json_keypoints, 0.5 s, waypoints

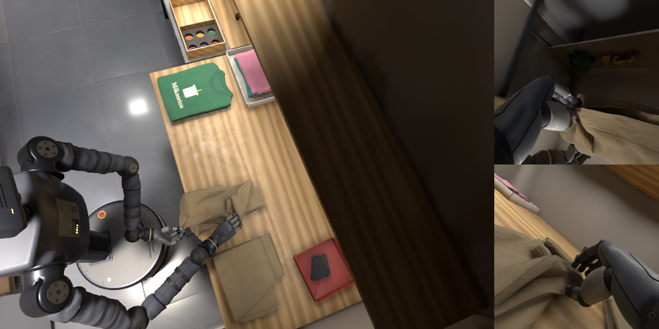R 664 -99 804, 55 33 -77, 65 40 64, 33, tips 15 23 124, 21 71 125, 4 72 125, -12 69 122, -28 71 109. L 431 -59 693, 97 21 13, -23 62 75, 0, tips 9 -54 118, 22 -52 125, 3 -61 128, -12 -49 122, -28 -51 109. Base. Camera 594 -261 2136, 15 29 -95, 97 -25 7
{"right": {"points": [598.5, -138.2, 896.5, 647.1, -109.3, 787.3, 681.9, -87.9, 821.4], "thumb": [14.7, 23.2, 124.2], "index": [21.1, 71.3, 125.3], "middle": [3.9, 71.5, 125.2], "ring": [-12.3, 68.9, 121.6], "little": [-27.8, 71.4, 109.4]}, "left": {"points": [314.8, -84.4, 677.2, 428.9, -53.3, 700.1, 433.5, -65.7, 685.1], "thumb": [8.8, -53.7, 117.7], "index": [22.2, -51.9, 124.7], "middle": [2.6, -61.4, 127.8], "ring": [-12.3, -49.2, 122.0], "little": [-27.5, -51.0, 109.1]}, "base": [0.0, 0.0, 0.000]}

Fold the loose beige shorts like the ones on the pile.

{"right": {"points": [593.5, -144.8, 910.1, 641.3, -116.3, 799.2, 681.5, -91.6, 840.7], "thumb": [14.9, 16.4, 124.2], "index": [21.4, 77.1, 125.2], "middle": [4.0, 76.8, 125.0], "ring": [-12.2, 77.1, 121.6], "little": [-27.9, 79.9, 109.4]}, "left": {"points": [314.7, -84.3, 677.2, 428.8, -53.2, 700.1, 433.4, -65.6, 685.1], "thumb": [19.5, -77.1, 102.9], "index": [19.6, -31.9, 114.4], "middle": [4.7, -43.6, 119.0], "ring": [-12.3, -49.9, 121.9], "little": [-27.5, -50.9, 109.1]}, "base": [-0.3, 0.0, 0.000]}
